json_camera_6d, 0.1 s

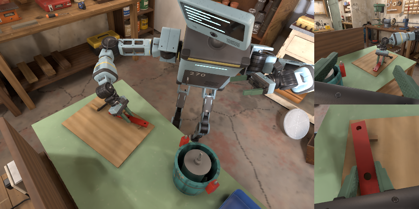R -152 76 1040, 53 70 47, -37 69 -62, 32. L 346 -81 784, -99 11 -5, -10 -55 83, 110. Base. Camera 1714, 5 -65 -75
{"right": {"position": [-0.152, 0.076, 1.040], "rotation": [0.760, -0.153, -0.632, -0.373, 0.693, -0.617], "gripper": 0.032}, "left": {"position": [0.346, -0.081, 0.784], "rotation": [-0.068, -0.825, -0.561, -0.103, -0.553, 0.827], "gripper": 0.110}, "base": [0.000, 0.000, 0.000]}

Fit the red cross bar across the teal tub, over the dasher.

{"right": {"position": [-0.152, 0.076, 1.040], "rotation": [0.760, -0.152, -0.632, -0.374, 0.693, -0.617], "gripper": 0.000}, "left": {"position": [0.346, -0.081, 0.784], "rotation": [-0.068, -0.825, -0.561, -0.103, -0.553, 0.827], "gripper": 0.110}, "base": [0.000, 0.000, 0.000]}
